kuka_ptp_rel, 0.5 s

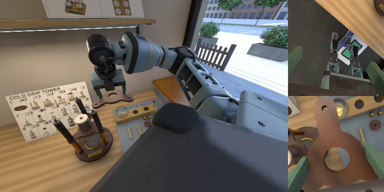R joints 112 51 -81 116 -93 105 -84, 443 -261 353, 22 -16 -96, -55 -83 1, 91. L joints 119 37 -64 114 119 -115 87, 329 159 468, 0 0 -100, 0 -100 0, 110. Torso joints 497. Base. Head -50 38. Camera 96 -66 635, 51 -60 -62, -77 -64 0

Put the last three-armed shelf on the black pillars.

R: PTP_REL {A1 1.51, A2 -17.65, A3 -4.49, A4 -11.65, A5 -0.23, A6 -4.46, A7 0.92}
R: GRIP(81.6)
L: PTP_REL {A1 0.13, A2 -0.05, A3 0.04, A4 0.00, A5 0.07, A6 -0.03, A7 0.09}
